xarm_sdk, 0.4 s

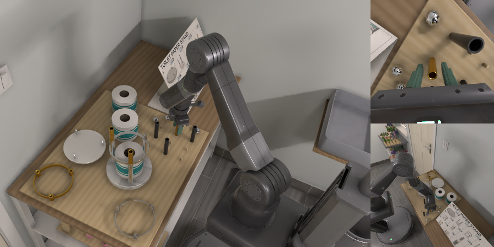R 506 -222 798, 0 0 -100, -79 62 0, 39. Base. Camera 39 702 2066, 27 -58 -76, -83 -54 11
arm.set_servo_cartesian([505.7, -222.1, 798.1, 180.0, 0.0, -128.1])
arm.set_gripper_position(299)
base.move(0.0, 0.0, 0.0)

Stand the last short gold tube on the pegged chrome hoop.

arm.set_servo_cartesian([505.4, -222.1, 798.3, 180.0, 0.0, -128.1])
arm.set_gripper_position(2)
base.move(-0.1, 0.1, 0.0)
